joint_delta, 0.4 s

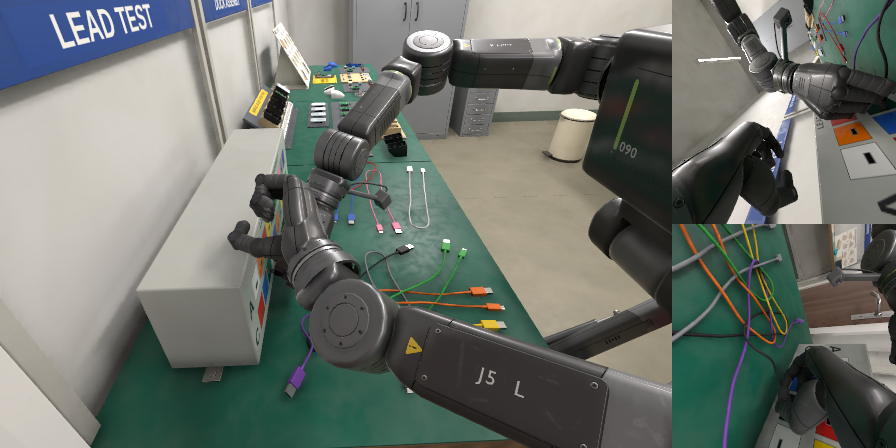R joints 98 15 -110 72 89 -28 -41, 642 24 27, 56 -8 -83, 0 100 -9, 0, tips 18 42 107, 19 53 108, 6 46 62, -10 43 55, -22 42 50. L joints 85 43 -91 79 30 30 -20, 677 93 200, 90 -42 -6, 39 87 -32, 9, tips 18 -30 107, 18 -64 108, 6 -44 74, -10 -41 66, -21 -39 59. Torso joints 221. Base. Camera 569 463 431, -2 -83 -56, -100 4 -2

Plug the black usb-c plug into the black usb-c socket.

R461532546501538540440501t502516489i503484489m500500500r500501500l501500499 L500499500500500500500499t500499500i500501499m500500500r500500500l500500500 B500500500
